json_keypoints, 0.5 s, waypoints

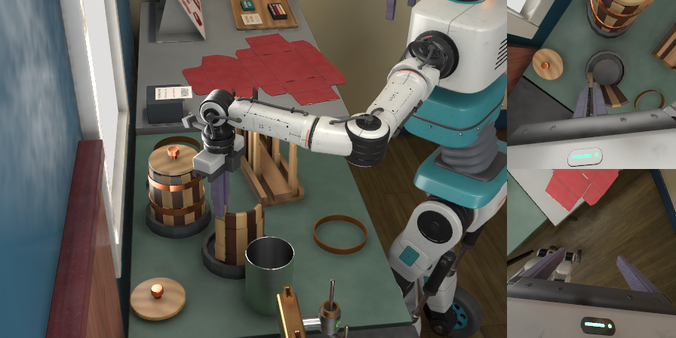R 381 -318 321, 0 0 -100, 0 -100 0, 128. L 284 662 183, 0 0 -100, 11 -99 0, 7. Base. Camera -516 1555 1130, 51 -64 -57, -78 -62 0
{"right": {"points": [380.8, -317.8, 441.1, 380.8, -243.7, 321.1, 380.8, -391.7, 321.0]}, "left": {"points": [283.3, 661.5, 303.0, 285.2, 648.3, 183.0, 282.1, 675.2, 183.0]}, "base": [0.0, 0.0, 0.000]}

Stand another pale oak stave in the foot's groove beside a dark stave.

{"right": {"points": [380.8, -317.8, 441.0, 380.8, -243.7, 321.0, 380.8, -391.7, 320.9]}, "left": {"points": [282.9, 661.8, 283.6, 284.3, 651.9, 163.6, 282.0, 671.7, 163.6]}, "base": [-0.1, 0.0, 0.000]}
